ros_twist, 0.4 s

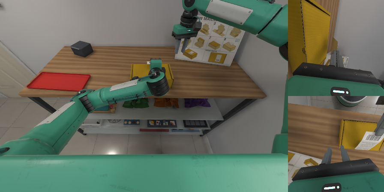R 669 -199 1061, 0 0 -100, -27 96 0, 30. L 603 -54 1021, 97 1 -26, 26 -1 97, 0. Base. Head 0 52. Camera 131 -2 1354, 61 0 -79, -1 -100 0

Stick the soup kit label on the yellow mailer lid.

right_twist: {linear: {x: 0.016, y: 0.081, z: -0.015}, angular: {x: 0.00, y: 0.00, z: -0.20}}
right_gripper: {position: 0.030}
left_twist: {linear: {x: 0.000, y: -0.001, z: -0.048}, angular: {x: 0.00, y: 0.00, z: 0.00}}
left_gripper: {position: 0.000}
cmd_vel: {linear: {x: 0.000, y: 0.000}, angular: {z: 0.000}}
head: {pan: 0.00, tilt: 0.00}
